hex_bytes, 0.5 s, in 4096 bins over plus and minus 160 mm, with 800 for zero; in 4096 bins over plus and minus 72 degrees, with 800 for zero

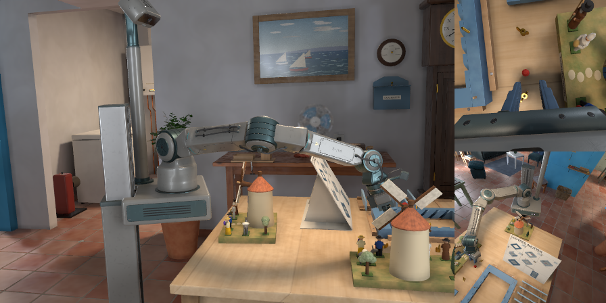R 516 461 1341, 36 93 -8, -25 1 -97, 32. Base. Camera 1347, -1 15 99, 100 4 0

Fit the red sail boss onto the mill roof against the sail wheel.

84D76196D8107FE7D0B6A800800801
